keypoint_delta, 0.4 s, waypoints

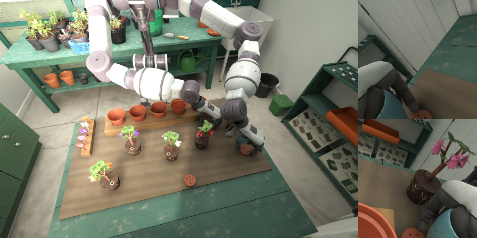R 164 704 554, 0 100 0, 96 0 -29, 28, tips 21 24 153, 22 90 155, 9 54 82. L 321 704 398, 0 100 1, -96 0 29, 28, tips 22 -24 153, 22 -90 155, 9 -55 79. Base. Camera 733, -1 76 64, 100 1 0

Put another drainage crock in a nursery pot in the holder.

R462445502512499499483500503t501509498i501491499m500501498 L500499499514500496485500505t501489499i501509499m500500501 B500500500
